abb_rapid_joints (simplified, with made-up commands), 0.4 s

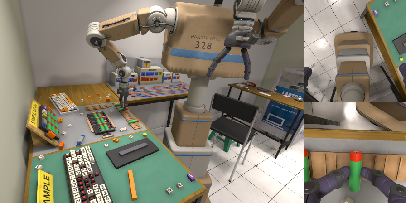R joints -21 74 -107 113 46 -32 42, -126 -423 27, 0 0 -100, 90 43 0, 11, tips 0 -14 146, 0 14 146. L joints 120 -13 -91 89 -81 29 -75, 283 -26 380, 0 0 -100, 0 -100 0, 126, tips 0 75 146, 0 -74 147. Torso joints 638. Base. Camera 827 -379 482, -91 14 -38, 10 99 11
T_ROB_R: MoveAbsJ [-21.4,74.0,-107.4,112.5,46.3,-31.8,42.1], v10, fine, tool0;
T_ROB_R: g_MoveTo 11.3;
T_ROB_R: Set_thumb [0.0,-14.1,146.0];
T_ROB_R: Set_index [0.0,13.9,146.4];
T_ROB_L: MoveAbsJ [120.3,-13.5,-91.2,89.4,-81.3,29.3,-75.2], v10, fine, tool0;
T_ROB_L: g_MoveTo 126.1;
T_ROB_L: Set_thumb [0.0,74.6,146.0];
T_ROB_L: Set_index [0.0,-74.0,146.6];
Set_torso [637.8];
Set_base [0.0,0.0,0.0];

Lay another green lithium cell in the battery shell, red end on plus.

T_ROB_R: MoveAbsJ [-20.1,81.1,-107.0,120.7,47.6,-33.5,20.7], v150, fine, tool0;
T_ROB_R: g_MoveTo 0.0;
T_ROB_R: Set_thumb [0.0,1.0,139.6];
T_ROB_R: Set_index [0.0,-8.4,136.0];
T_ROB_L: MoveAbsJ [120.3,-13.5,-91.3,89.3,-81.3,29.3,-75.2], v10, fine, tool0;
Set_base [0.0,-0.1,0.0];
